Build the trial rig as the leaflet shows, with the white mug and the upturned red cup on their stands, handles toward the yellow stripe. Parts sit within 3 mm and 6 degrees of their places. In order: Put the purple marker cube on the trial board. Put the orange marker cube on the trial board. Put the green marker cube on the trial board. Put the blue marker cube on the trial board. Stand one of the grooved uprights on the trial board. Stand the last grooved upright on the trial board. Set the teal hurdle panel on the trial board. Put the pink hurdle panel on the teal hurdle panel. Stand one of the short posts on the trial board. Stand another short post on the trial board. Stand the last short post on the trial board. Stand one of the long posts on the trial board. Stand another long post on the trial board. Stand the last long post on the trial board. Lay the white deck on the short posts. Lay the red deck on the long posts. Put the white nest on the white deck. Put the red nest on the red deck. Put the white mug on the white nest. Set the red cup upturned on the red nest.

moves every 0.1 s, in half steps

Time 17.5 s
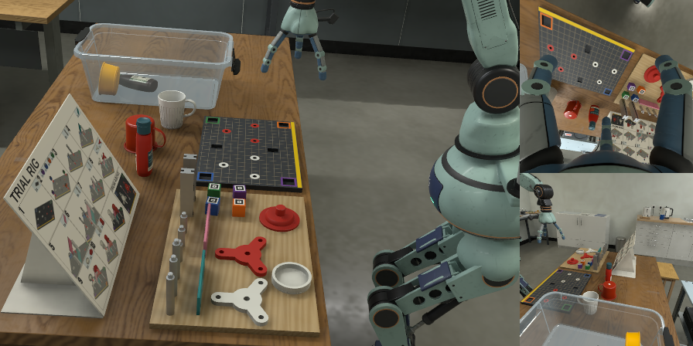C532 R533641610500600500486500401142t500418647i571541647m429541647e615552599

hold
B502502501
B507507504
B513513507
B519519510
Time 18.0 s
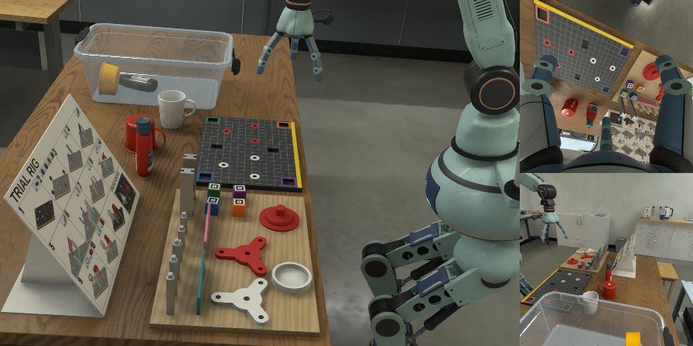C532 R529641605499600500487500401142t500418647i571541647m429541647e612552596

B525525513
B530530516
B533533518
B534534518
B535535519
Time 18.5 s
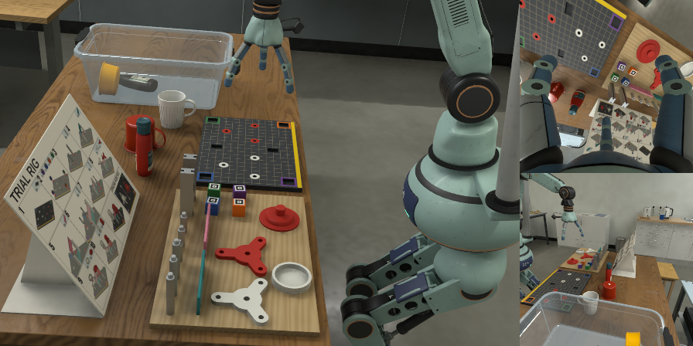C532 R509641583499600500494500400142t500418647i571541647m429541647e594552580

B534535518
B532533517
B529529516
B525525514
B520519510
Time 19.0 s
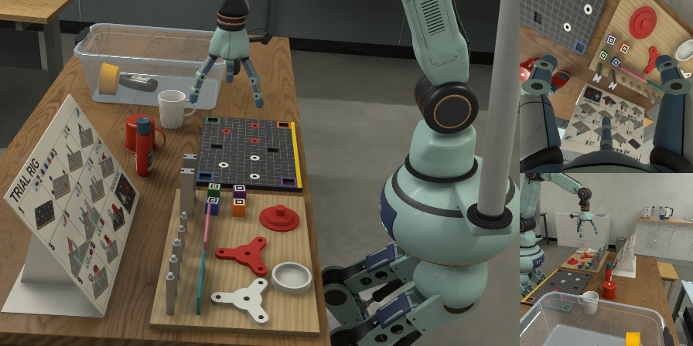C532 R492641560500600501500501400142t500418647i571541647m429541647e576552562

B514513507
B507507504
hold
hold
hold
